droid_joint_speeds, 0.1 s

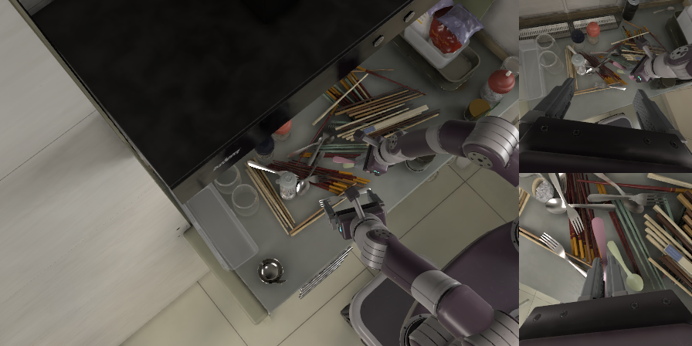R joints -14 32 31 93 65 8 98, 504 -50 94, 32 21 -93, 54 -84 0, 10. L joints 0 -12 10 132 50 22 111, 414 123 356, 57 -29 -77, -45 -89 1, 94. Torso joints 734. Base. Camera 280 441 1579, 25 -16 -95, -65 -76 -4

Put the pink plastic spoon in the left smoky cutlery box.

[0.08, 0.12, -0.39, 0.11, -0.40, 0.08, -0.05, 1.00, 0.00, 0.00, 0.00, 0.00, 0.00, 0.00, 0.00, 0.00, 0.000, 0.000, 0.000, 0.00]
